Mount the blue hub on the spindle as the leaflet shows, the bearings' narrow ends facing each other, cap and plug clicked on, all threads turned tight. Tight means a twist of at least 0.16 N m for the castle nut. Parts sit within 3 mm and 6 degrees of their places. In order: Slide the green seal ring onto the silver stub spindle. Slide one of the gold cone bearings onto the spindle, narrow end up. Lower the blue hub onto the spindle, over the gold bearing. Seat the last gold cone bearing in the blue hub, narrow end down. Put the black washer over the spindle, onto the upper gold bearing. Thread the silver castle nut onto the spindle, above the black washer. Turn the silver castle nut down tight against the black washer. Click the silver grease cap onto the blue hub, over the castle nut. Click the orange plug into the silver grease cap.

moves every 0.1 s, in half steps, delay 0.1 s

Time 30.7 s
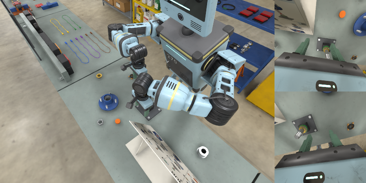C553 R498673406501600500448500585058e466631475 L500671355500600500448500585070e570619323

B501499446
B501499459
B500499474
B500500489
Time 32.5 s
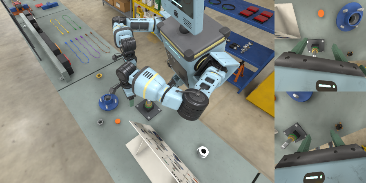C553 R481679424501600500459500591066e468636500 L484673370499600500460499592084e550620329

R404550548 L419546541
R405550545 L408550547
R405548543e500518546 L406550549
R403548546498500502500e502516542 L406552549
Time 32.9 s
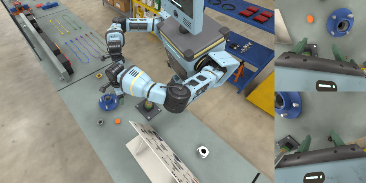C553 R463689433501600500459500591066e468642511 L468682379500600500460500591084e534627344

R405548545e503518534 L411548545
R405548545 L430536536
R405550545 L455526524
R407550545 L477512509
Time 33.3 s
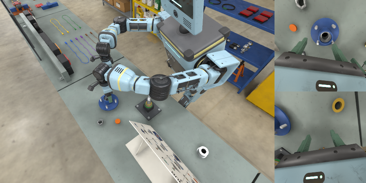C553 R442700444501600500459501591066e468646517 L452691388500600500460500592084e524634362

R413546540
R434534531
R456522520 L500500500
R479510509
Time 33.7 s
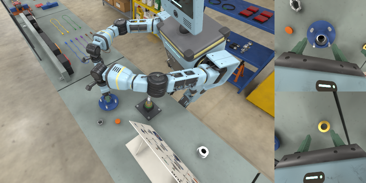C553 R426708452501600500459500591066e469650516 L450692388500600500460500592084e523634363

hold
hold
hold
hold
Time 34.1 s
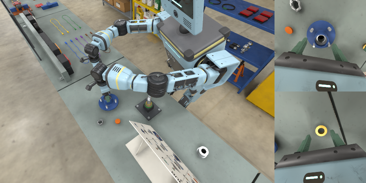C553 R425709453500600500459500591066e469650516 L450692389500600500460500591084e523634363

L501518506500500498500
L503534510
L503544508
L501540504
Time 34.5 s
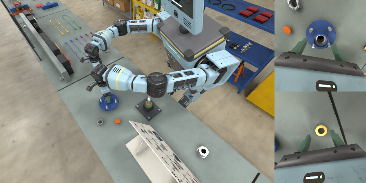C553 R425709453500600500459500591066e468650516 L450698390500600500460500591084e523637364

L500530502
L500518500
L500508500
hold
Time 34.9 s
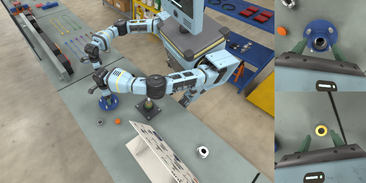C553 R425709453500600500459500591066e468650516 L450702390501600500460500591084e522640364

L500500500
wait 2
L500500500500500500460
L500500500500500500460
L500500500500500500460
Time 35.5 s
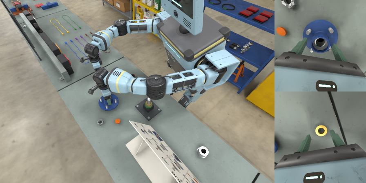C553 R425709453500600500459500591066e468650516 L450703390500600500460500591064e522640364

L500500500500500500460
L500500500500500500490
L500500500500500500490
L502492500500500500490
L504476499
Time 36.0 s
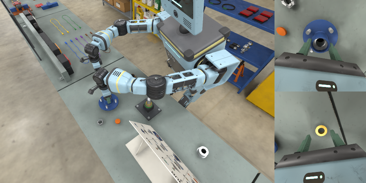C553 R425709453500600500459500591066e468650516 L450703390500600500460500591057e523640364

L516452496
L533426491
R502498502 L555414486
L572406484500500500500e543440430
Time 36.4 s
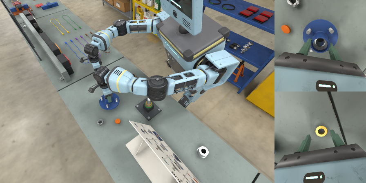C553 R424709453500600500459500591066e468650516 L457692388500600500460500592057e527633355

L578408483e551440430
L582412481500502500500e554442436
L584418482e555452442
L582416483e557454448
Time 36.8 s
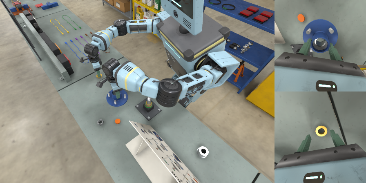C553 R424709453500600500459500591066e468650516 L475676384501600500461501592057e538622340

L580418483e560460449
L578420483e563458457
L569430485e552468467
L547446490e535480479
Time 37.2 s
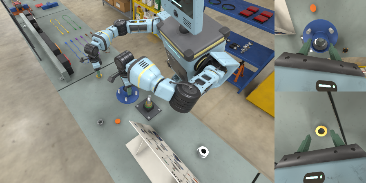C553 R425709453500600500459500591066e468650516 L491662379501600500461501592057e550614331

R500498500 L526464496e523484489
L508480499e510490497
L502486502e504494499
Le498498502
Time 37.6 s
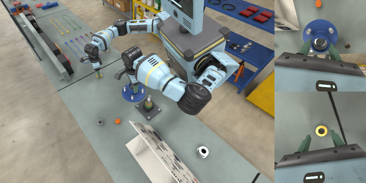C553 R424709453500600500459500591066e469649516 L494658379500600500461500592057e553613329

hold
hold
hold
hold
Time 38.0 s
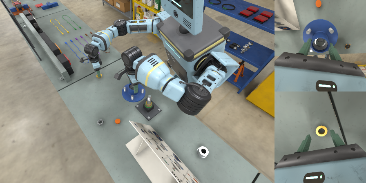C553 R424709453500600500459500591066e468650516 L495659379501600500461500592057e552613329

hold
hold
L502488502
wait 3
R501518506 L523490503e513496492
R499534510e501510504 L545494506e528494482
R501532508 L557496506e532496480
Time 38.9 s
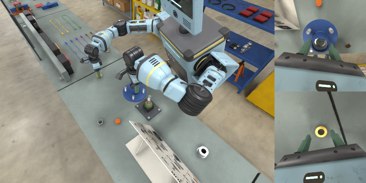C553 R424714454500600500459500591066e469651517 L501659379501600500461500592057e555613327

R500518502500500502500 L559494506e533496479
R500518500 L557496504e533498479
R500514500 L555498505e534496481
R500506502 L549496505e530496484
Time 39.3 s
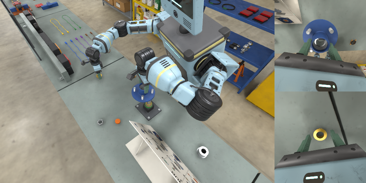C553 R424717454500600500459500591066e469652516 L511661380500600500461500592057e562613323

L543496504500502500500e526498486
L531494504e521498489
L521500503e513500492
R500500500 L508512503e502504498
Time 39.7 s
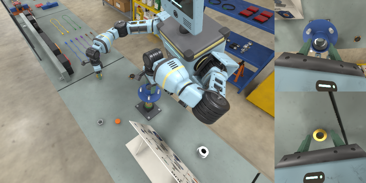C553 R424717454500600500459500591066e469652516 L518663380500600500462500592057e566614320

L502526502e499510496
L500542502e495520495
L500552500e493526495
L502554502e495526493
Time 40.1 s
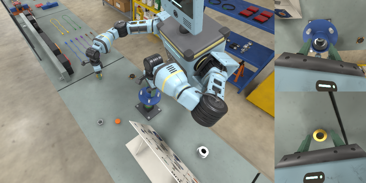C553 R424717454500600500459500591066e469652516 L518673380500600500462500592057e565619319

L502548502e494520497
L505536503499500504500e498512498
Re500504502 L509532507497500506500e499514496
L509518505e500504500
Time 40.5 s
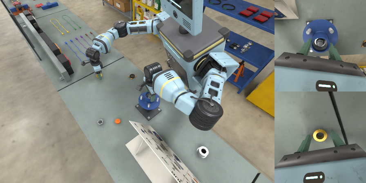C553 R424718454500600500459500591066e469653517 L519685381497600499461500592057e564624318

L507508505
L505502503
L502498502
L498494502
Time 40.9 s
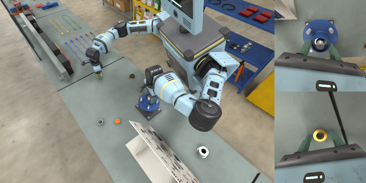C553 R424718454500600500459500591066e469653516 L519688381497600499461500592057e564625318

L496492501
L498494500502500498500
L502496500503500495500
L502494502501500496500
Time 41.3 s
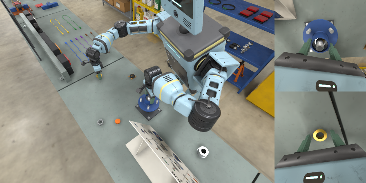C553 R424717454500600500459500591066e469653516 L518689380499600500461500592057e564626318

hold
hold
hold
hold
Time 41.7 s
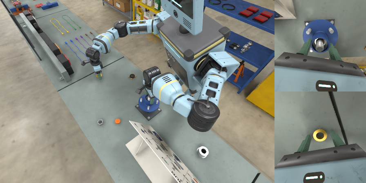C553 R424717454500600500459500591066e469653516 L518689381500600500461500592057e563626319

hold
R502498502500500500460 L502500502500500500519
R502498502500500500460
R500500500500502500460 L502498502
R498502500500502500460
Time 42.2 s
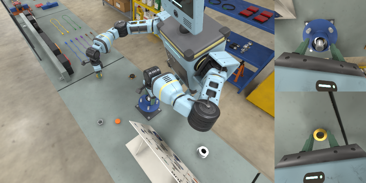C553 R424717454500600500460500592044e469653516 L518689381500600500461500592076e563626319

R500502500500500500490
R500502500500498500490
R500502500500500500490
hold
